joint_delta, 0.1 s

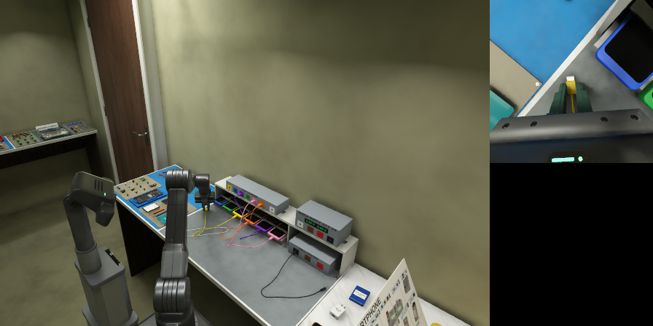R joints -46 52 59 0 54 1, 581 452 16, 18 18 -97, 72 -70 0, 15. Torso joints 324. Base. Camera -330 -733 1013, 65 63 -43, 70 -72 1

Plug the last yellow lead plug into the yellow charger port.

R500497498500505500486 B500500500
